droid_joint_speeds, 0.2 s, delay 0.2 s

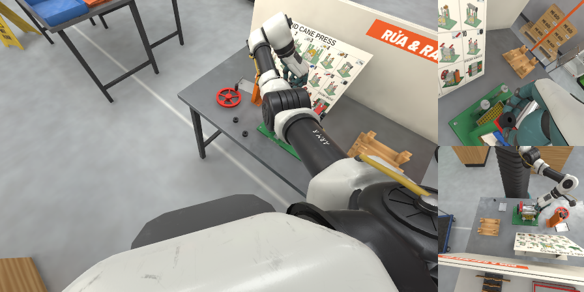R joints 56 11 36 -28 -109 112, 539 -438 210, 0 0 -100, -61 -79 0, 17, tips 10 32 123, 24 63 125, 7 65 125, -10 42 56, -22 42 51. Torso joints 448. Base. Camera 57 -21 733, 47 -12 -88, -25 -97 0

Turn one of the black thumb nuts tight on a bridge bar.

[0.00, 0.00, 0.00, 0.00, 0.00, 0.00, 0.73, 0.001, -0.024, 0.001, 0.001, 0.019, 0.001, 0.003, 0.023, 0.002, 0.000, 0.000, 0.000, 0.000, 0.000, 0.000, 0.000, 0.000, 0.000, 0.00]
